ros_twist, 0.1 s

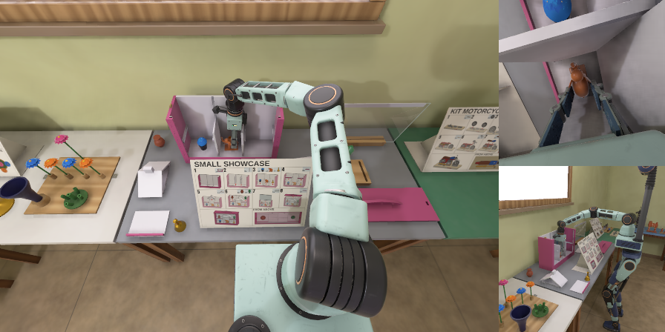R 626 199 83, 2 8 -100, 100 0 2, 41. Base. Camera -9 134 811, 56 -1 -83, -1 -100 0

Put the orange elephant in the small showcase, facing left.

twist: {linear: {x: 0.000, y: 0.000, z: 0.000}, angular: {x: 0.00, y: 0.00, z: 0.00}}
gripper: {position: 0.046}
cmd_vel: {linear: {x: 0.000, y: 0.000}, angular: {z: 0.00}}
